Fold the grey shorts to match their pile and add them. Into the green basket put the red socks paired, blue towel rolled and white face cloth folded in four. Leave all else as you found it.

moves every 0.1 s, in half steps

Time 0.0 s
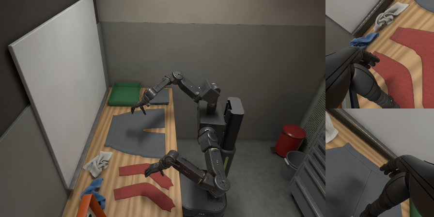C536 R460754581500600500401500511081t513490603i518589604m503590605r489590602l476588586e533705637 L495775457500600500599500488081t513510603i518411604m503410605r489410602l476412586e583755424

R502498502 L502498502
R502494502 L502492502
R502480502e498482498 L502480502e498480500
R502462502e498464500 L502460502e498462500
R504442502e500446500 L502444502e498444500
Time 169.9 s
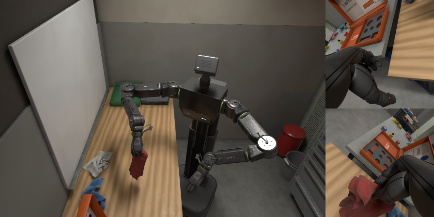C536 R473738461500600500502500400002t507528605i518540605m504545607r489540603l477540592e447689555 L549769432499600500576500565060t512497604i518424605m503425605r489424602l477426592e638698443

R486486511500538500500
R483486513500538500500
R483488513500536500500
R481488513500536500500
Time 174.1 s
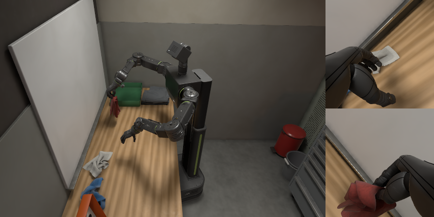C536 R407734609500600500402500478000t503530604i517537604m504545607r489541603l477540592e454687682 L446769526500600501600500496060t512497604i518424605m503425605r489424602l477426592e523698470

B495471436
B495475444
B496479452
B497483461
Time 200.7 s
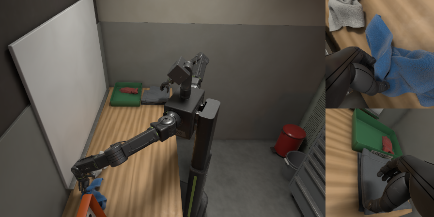C536 R511762676500600500418500557050t513508604i518571605m503571605r489571602l477573592e579667637 L392795438500582443509443419011t513473605i517450606m503450605r489454602l476453592e449702429

Lt500493500i500506500m500505500r500505500l500506500
Lt500492499i500506500m500506500r500505500l500506500
Lt500493499i500508499m500506499r500505500l501505500
Lt500495499i500509498m500507499r500504500
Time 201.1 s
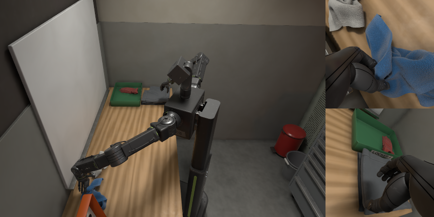C536 R511762676500600500418500557050t513508604i518571605m503571605r489571602l477573592e579667637 L392795438500582443509443419008t512473606i518453607m503454607r489460603l477459592e449702429

Li500509497m500508498
Lt501494498i500504499m500508499
Lt502482495i499508497m501505497
Lt504466487i498516494m501508495
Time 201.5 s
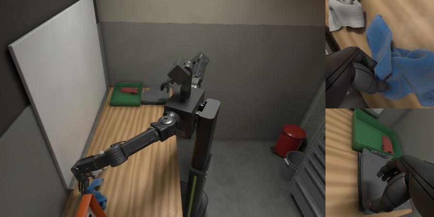C536 R511762676500600500418500557050t513508604i518571605m503571605r489571602l477573592e579667637 L392795438500582443509443419006t512474606i518456606m503456607r489462602l477460592e449702429

Lt506454475i497523488m502511492
Lt507453472i498525487m502513492
Li499526486
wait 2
L502484500504498500500
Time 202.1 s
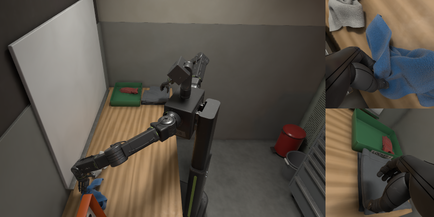C536 R511762676500600500418500557050t513508604i518571605m503571605r489571602l477573592e579667637 L392795438500582443509443419003t512471606i518455606m501456606r489462602l477460592e449702429

L504470500506496502500
L506450502510494504500
L510440502512492504500
L514434503514492505500
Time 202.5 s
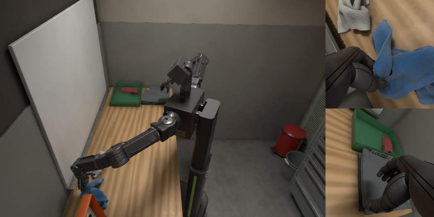C536 R511762676500600500418500557050t513508604i518571605m503571605r489571602l477573592e579667637 L393788438500584446512447416003t512471606i518455606m501456606r489462602l477460592e452699424

L518434503516490505500
L522438503518490505500
L526440505522488505500
L532442505524488505500
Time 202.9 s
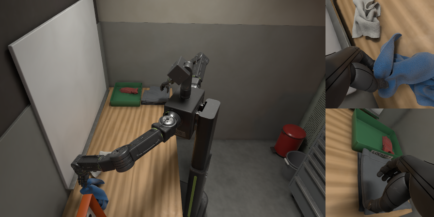C536 R511762676500600500418500557050t513508604i518571605m503571605r489571602l477573592e579667637 L396778439500589455519456412003t511470606i518454607m500455606r489461602l477460592e460696416

L540442506526486505500
L548444506528486505500
L554448506528486503500
L558454506528486503500
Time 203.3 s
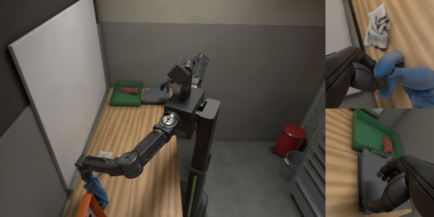C536 R511762676500600500418500557050t513508604i518571605m503571605r489571602l477573592e579667637 L403769441500595469527470408003t511470605i518454607m500454607r489461602l477460592e472695407

L560464508528486503500
L560474510524486503500
L560482510520486503500e569516473
L560486512516486501500e567518477
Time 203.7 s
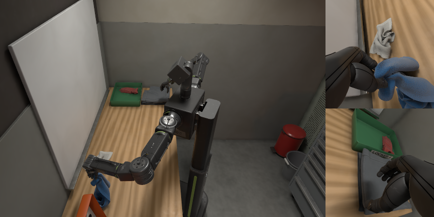C536 R511762676500600500418500557050t513508604i518571605m503571605r489571602l477573592e579667637 L413764443500599483535484408003t510469605i518453607m500454607r489461602l477460592e484697401

L562490512514488501500
L563490515514488501500
L565492515514488501500
L565492517514488501500
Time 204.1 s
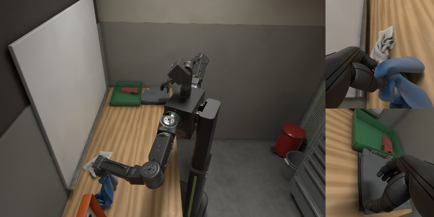C536 R511762676500600500418500557050t513508604i518571605m503571605r489571602l477573592e579667638 L423762446500600491542491410003t510469605i518453607m500453607r489461602l477460592e496699398

L567494517512488500500
L565496517512490500500
L561496514510490500500
L552498512508492500500
